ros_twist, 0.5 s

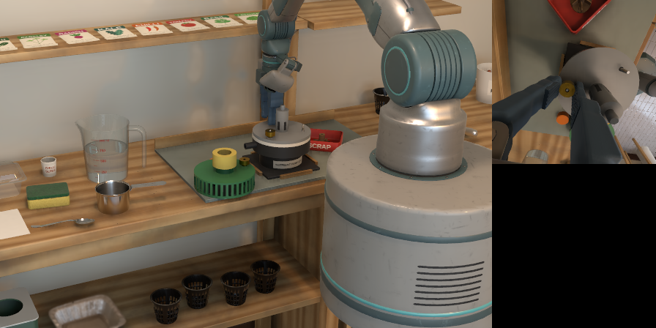R 684 143 118, 0 0 -100, -97 -22 0, 23. Base. Camera -1252 515 867, 90 -14 -41, -15 -99 2

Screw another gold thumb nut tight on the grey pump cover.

twist: {linear: {x: 0.011, y: 0.020, z: 0.000}, angular: {x: 0.01, y: 0.01, z: -2.09}}
gripper: {position: 0.015}
cmd_vel: {linear: {x: 0.000, y: 0.000}, angular: {z: 0.000}}
